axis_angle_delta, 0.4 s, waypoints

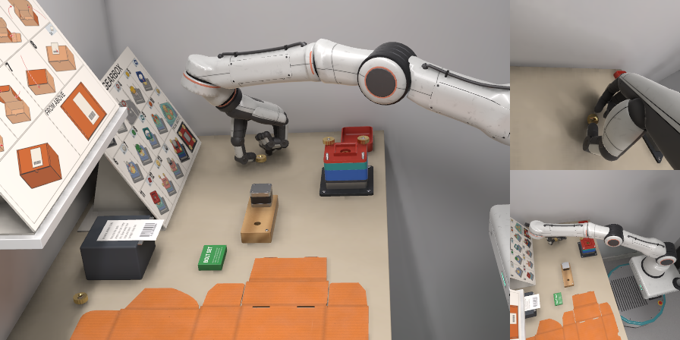R 674 -360 807, -2 -1 -100, -77 -64 2, 14, tips 24 41 154, 25 92 157, 9 61 105, -14 57 94, -30 55 84. Base. Camera 423 1433 1677, 13 -89 -44, -99 -11 -9

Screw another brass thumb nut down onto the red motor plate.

position: 0.0 0.0 0.0; gripper: 0.7; thumb: 0.0 0.5 0.0; index: 0.0 -0.5 0.0; middle: 0.0 0.0 0.0; ring: 0.0 0.0 0.0; little: 0.0 0.0 0.0
